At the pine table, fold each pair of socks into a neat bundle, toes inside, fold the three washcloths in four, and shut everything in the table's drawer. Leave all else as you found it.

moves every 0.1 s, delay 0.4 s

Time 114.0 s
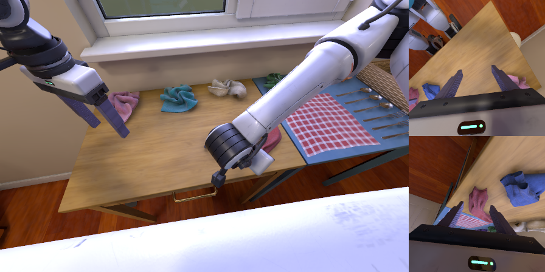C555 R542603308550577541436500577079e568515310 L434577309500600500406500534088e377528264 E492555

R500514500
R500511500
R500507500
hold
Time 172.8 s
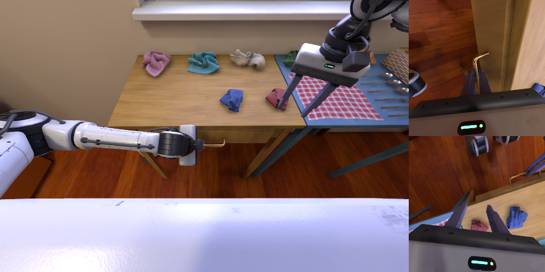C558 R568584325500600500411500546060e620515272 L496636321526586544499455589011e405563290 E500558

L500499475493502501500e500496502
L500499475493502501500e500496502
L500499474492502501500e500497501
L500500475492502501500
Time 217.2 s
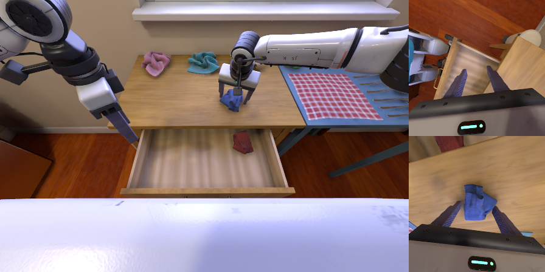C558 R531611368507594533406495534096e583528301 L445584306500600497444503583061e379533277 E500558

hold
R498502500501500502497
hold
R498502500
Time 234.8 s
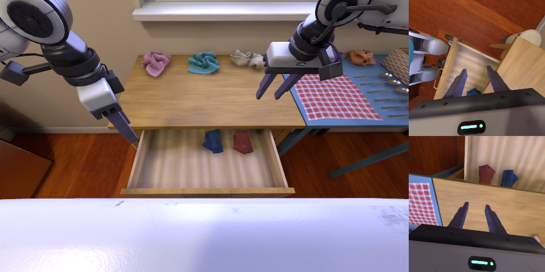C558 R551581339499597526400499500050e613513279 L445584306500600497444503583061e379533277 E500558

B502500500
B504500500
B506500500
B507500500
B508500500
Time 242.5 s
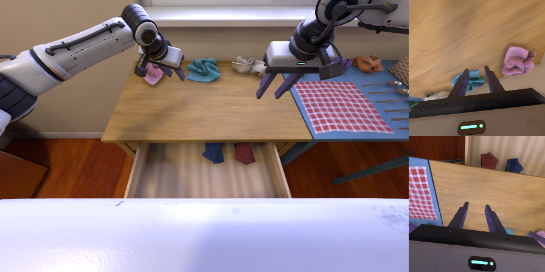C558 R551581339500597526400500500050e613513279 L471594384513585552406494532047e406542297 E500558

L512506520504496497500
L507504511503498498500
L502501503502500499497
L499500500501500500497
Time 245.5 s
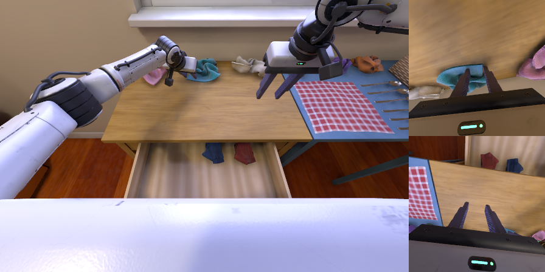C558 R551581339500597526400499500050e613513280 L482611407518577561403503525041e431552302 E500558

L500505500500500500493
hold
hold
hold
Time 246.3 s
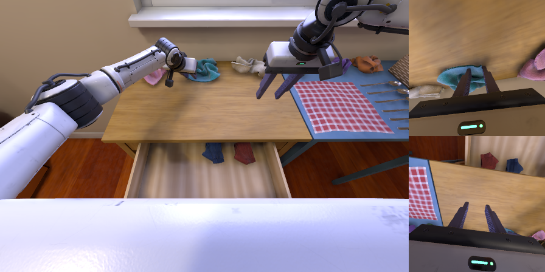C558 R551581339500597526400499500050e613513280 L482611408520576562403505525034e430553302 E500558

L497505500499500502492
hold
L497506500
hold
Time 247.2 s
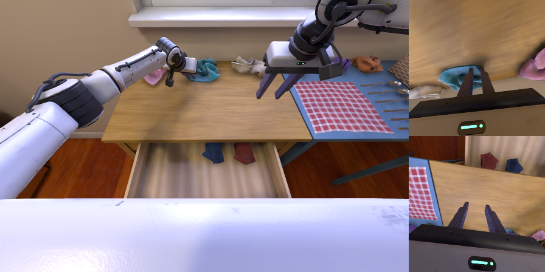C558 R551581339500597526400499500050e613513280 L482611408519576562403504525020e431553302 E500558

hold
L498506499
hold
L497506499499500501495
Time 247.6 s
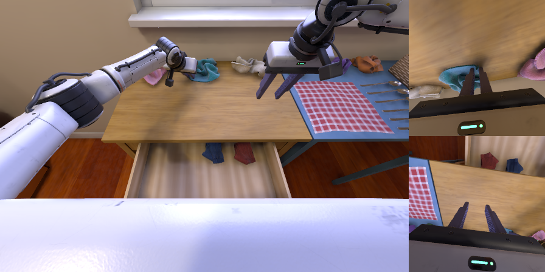C558 R551581339500597526400499500050e613513280 L482611408519576562403504525009e431553302 E500558

L497506499499500501495
L497506499
hold
hold
L497506499499499501490
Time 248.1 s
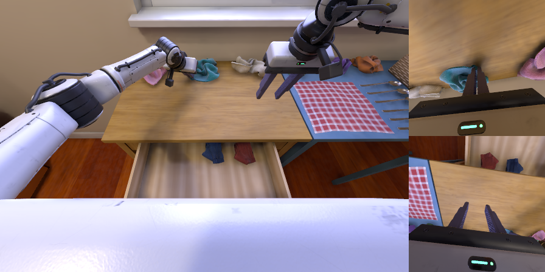C558 R551581339500597526400499500050e613513280 L482610408519576562403504525004e431553302 E500558

hold
hold
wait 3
L496497493
L493491486
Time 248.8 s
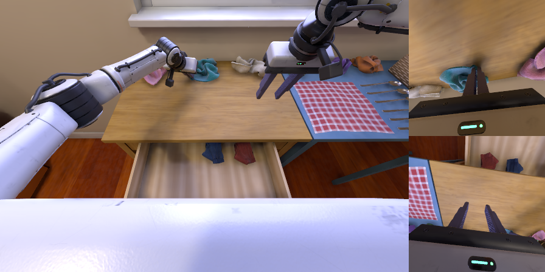C558 R551581339500597526400499500050e613513280 L482610408519576562403504525004e431553302 E500558

L492484484499500501500
L493479483
L496475481499500501500
L497473480
L498469481499500500500
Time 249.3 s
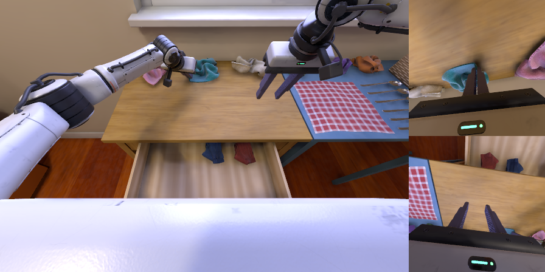C558 R551581339500597526400499500050e613513279 L481608404518577562403503524004e426552301 E500558

L498467481
L498465480e485482498
L498462480
L499461480
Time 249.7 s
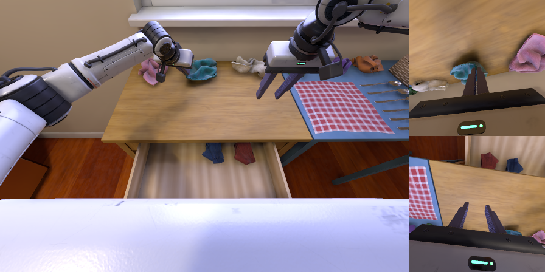C558 R551581339500597526400499500050e613513279 L479596395517577561403503524004e416549300 E500558

L500460480
L500459481500500500500
L500457482502499500500
L500457482503498500500e495480499
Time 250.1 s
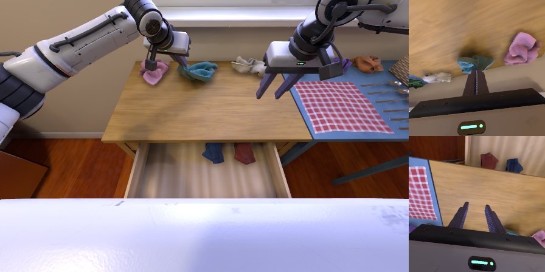C558 R551581339500597526400499500050e613513280 L478580387518577561403503524004e410542299 E500558

L499458483503498500500e496477498
L499458483503499500500
L500458483503499501500
L500458484503499500500
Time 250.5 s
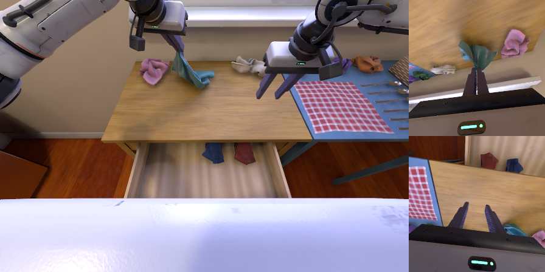C558 R551581339500597526400499500050e613513279 L478561378517576563403503523004e406535298 E500558

L501460485503498500500
L500461487503498500500
L500462488503499500500
L500464488503499500500
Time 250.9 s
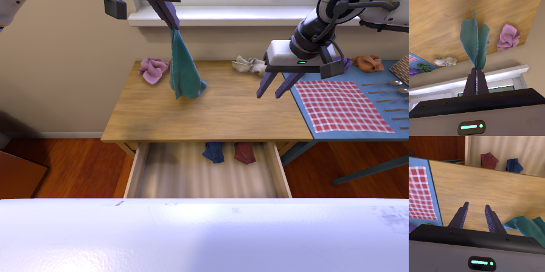C558 R551580339500597526400500500050e613513279 L478541371516573567402501521004e405525297 E500558

L500466489503498500500
L500468491503498500500e504480497
L500471492503499500500
L500475492
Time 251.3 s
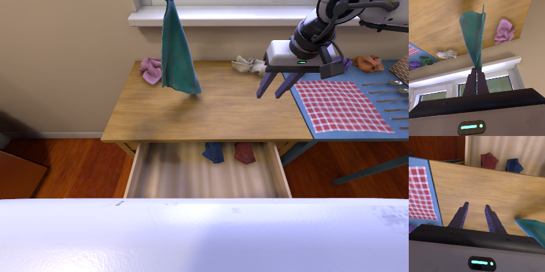C558 R551581339500597526400500500050e613513279 L477524365515569571402501520004e406517297 E500558

L501479494502499501500
L500487497
hold
hold
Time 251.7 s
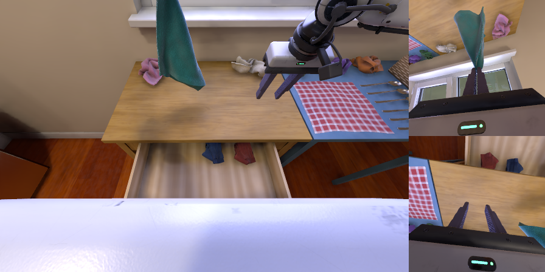C558 R551581339500597526400500500050e613513280 L478511360514566574402500518004e408509295 E500558

hold
hold
hold
E500496
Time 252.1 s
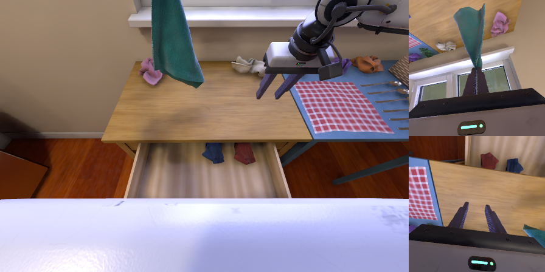C558 R551581339500597526400500500050e613513280 L478507359512565575401499517004e410506295 E500558

E500479
E500458
E500447
E500456
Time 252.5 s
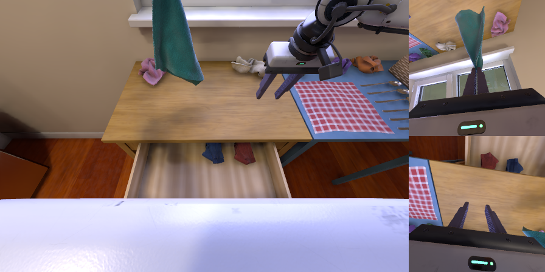C558 R551581339500597526400499500050e613513279 L478507359512565575401499517004e410506295 E500558

hold
hold
hold
hold
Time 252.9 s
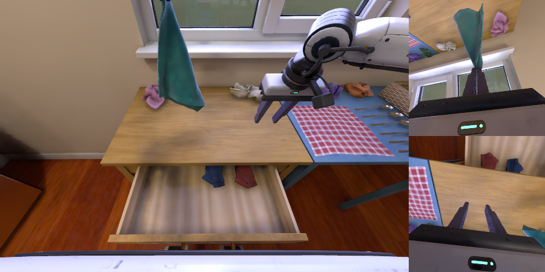C548 R551584337500597526400499500050e613516277 L478510357512565575401499517004e410509292 E500548

hold
hold
hold
hold
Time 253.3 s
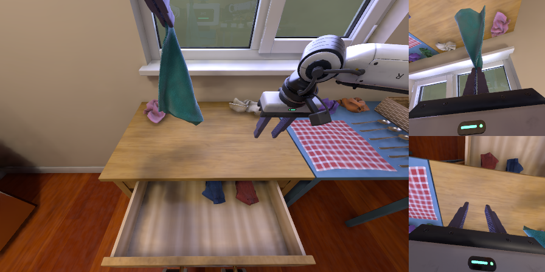C545 R551586336500597526400499500050e613518276 L478511356512565575401499517004e410510292 E500545

hold
hold
hold
hold
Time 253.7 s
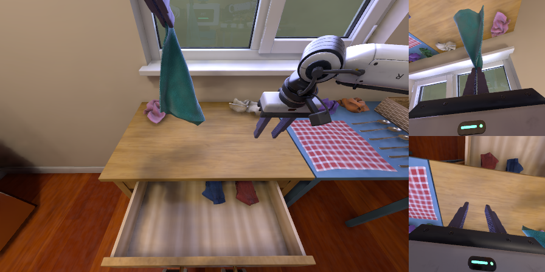C545 R551586336500597526400499500050e613518276 L478511356512565575401499517004e410510292 E500545

hold
hold
hold
hold
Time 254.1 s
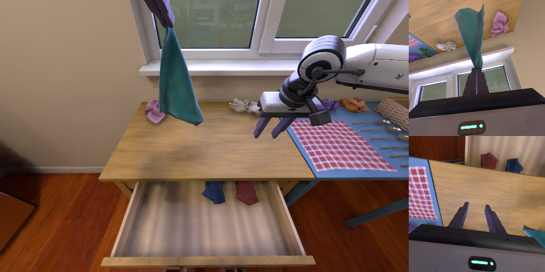C545 R551586336500597526400499500050e613518276 L478511356512565575401499517004e410510292 E500545

hold
hold
hold
hold
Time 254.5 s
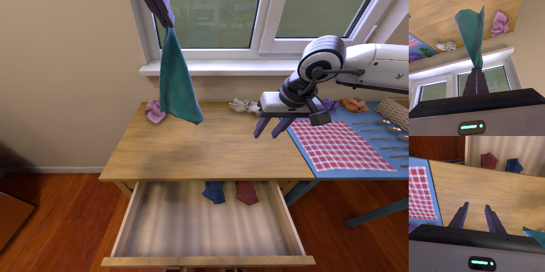C545 R551586336500597526400499500050e613518276 L478511356512565575401499517004e410510292 E500545

hold
hold
hold
hold
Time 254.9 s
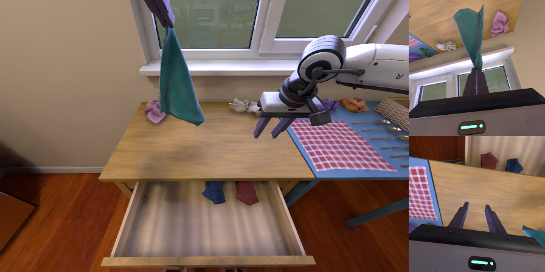C545 R551586336500597526400499500050e613518276 L478511356512565575401499517004e410510292 E500545

hold
hold
hold
hold
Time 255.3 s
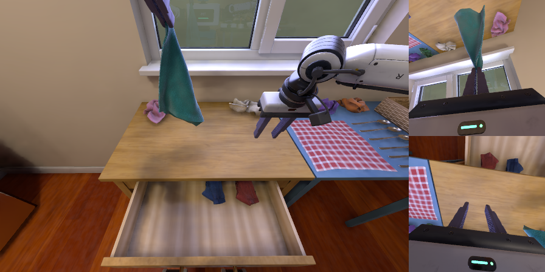C545 R551586336500597526400499500050e613518276 L478511356512565575401499517004e410510292 E500545

hold
hold
hold
hold
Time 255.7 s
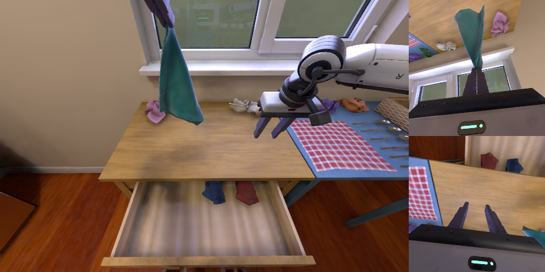C545 R551586336500597526400499500050e613518276 L478511356512565575401499517004e410510292 E500545

hold
hold
hold
hold
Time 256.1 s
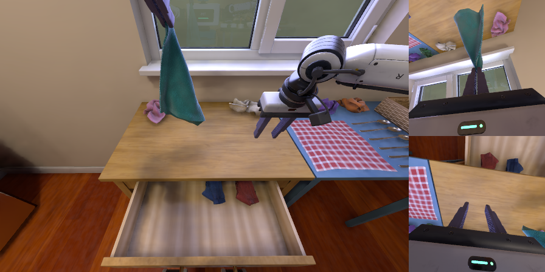C545 R551586336500597526400499500050e613518276 L478511356512565575401499517004e410510292 E500545

hold
hold
hold
hold
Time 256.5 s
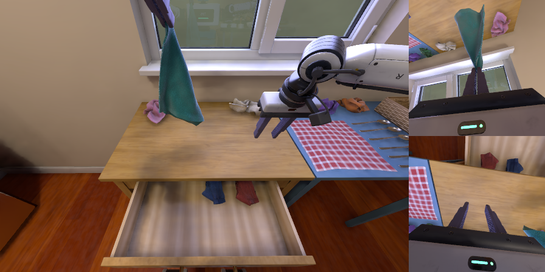C545 R551586336500597526400499500050e613518276 L478511356512565575401499517004e410510292 E500545

hold
hold
hold
hold
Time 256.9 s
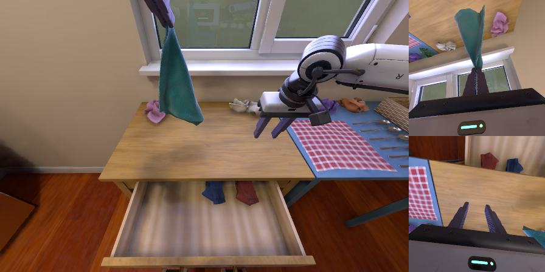C545 R551586336500597526400499500050e613518276 L478511356512565575401499517004e410510292 E500545

hold
hold
R494496500503499500500 L500501501500498500500
R488491500506499500500 L501501503500496500500
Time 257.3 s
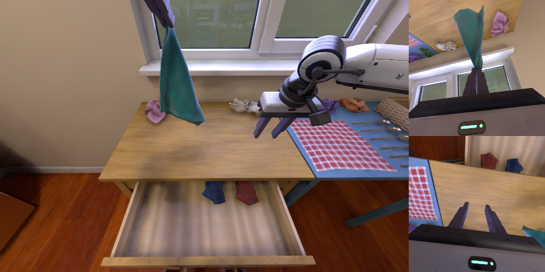C545 R551586336500597526400499500050e613518276 L478511356512565575401499517004e410510292 E500545

R485489500507498501500 L501501504500495500500
R483489501508498501500 L500502505500495500500
R481488501509498501500 L501502506500494500500
R478487501510497501500 L501503506501493500500
R477487501511497501500 L501503506501493500500
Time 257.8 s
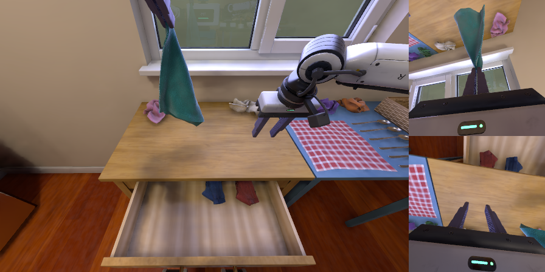C545 R548584336499595530400500500050e613517276 L478512356510565575401499515004e411510292 E500545

R475487501512497501500 L501503506500493500500
R473487501512497501500 L501503507500492500500
R472488502512497501500 L501503507500492500500
R471490503513497501500e483491510 L501503507500492500500
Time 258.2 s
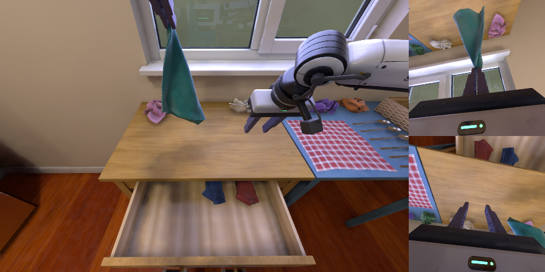C545 R540578337497590543400499496050e611515277 L478513359504565576400499506004e415509293 E500545

R470490503513497502500 L501503507501492500500
R469491502513497502500 L502503507501492500500
R469492502513496501500 L502503508500491500500
R469494502513496501500 L501504508500491500500
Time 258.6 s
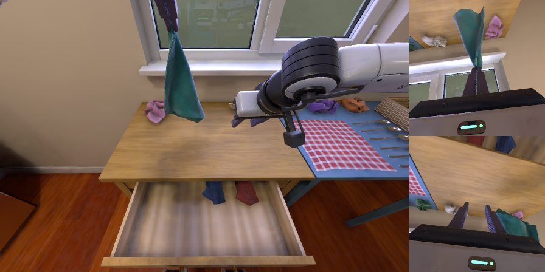C545 R528573337494581559400499491050e606512281 L479514362495566575400499494004e420508294 E500545

R469495502513497501500 L501503508500492500500
R469497502513498502500 L501503507500492500500
R469498503512498502500 L501503507501491500500
R470499504511498502500 L502503507501491500500
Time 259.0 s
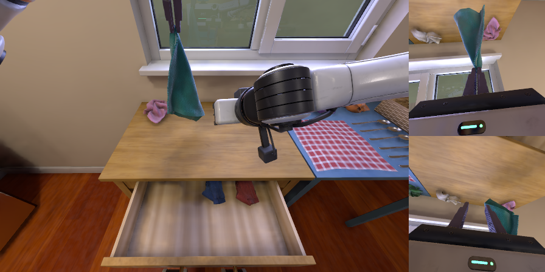C545 R515569338489567573401499486050e596509287 L480515365486565574402499482004e426507295 E500545

R470500504511498502500 L502503507500492500500
R472500504510498502500 L501503506500493500500
R473501503509498502500 L501503506501493500500
R474501503509499502500 L501502505501493500500
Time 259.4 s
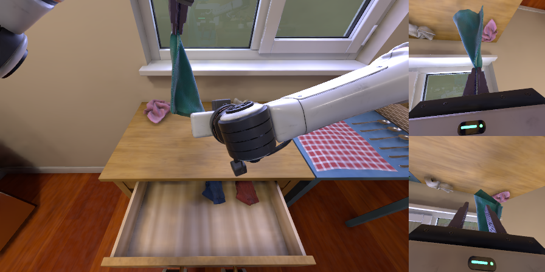C545 R501567339485552584402500482050e582511293 L480517369476565572405499469004e434506296 E500545

R477503503508499502500 L501502505500494500500
R479502503507498502500e475500501 L501502504500495500500
R483502502506499501500e475493498 L501501503501496500500
R490501501e484494498 L500500502501497500500
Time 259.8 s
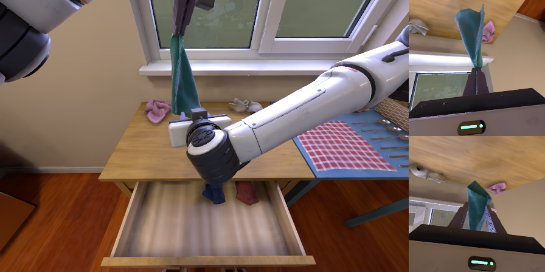C545 R488567341481538591402500480050e569514298 L481518371468565569409499458004e441506296 E500545

R497501500501499500500 L500500501
hold
hold
hold
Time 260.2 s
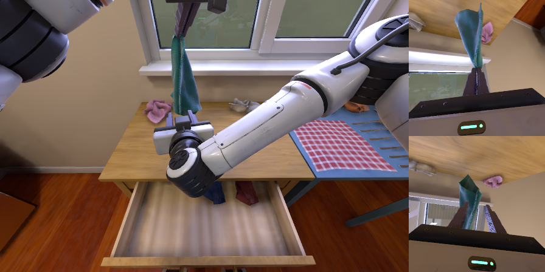C545 R479568342479527594402500478050e556515299 L481519373462565566413499451004e446506295 E500545

hold
hold
hold
hold
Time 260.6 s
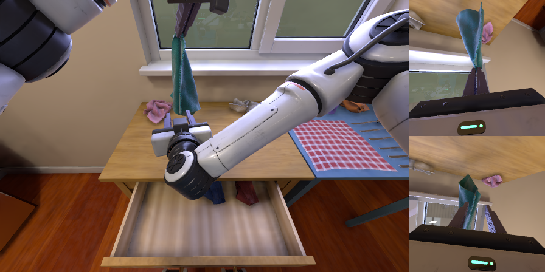C545 R478569342478526594403500477050e556515298 L481519373462565566413500450004e447506295 E500545

hold
hold
hold
hold
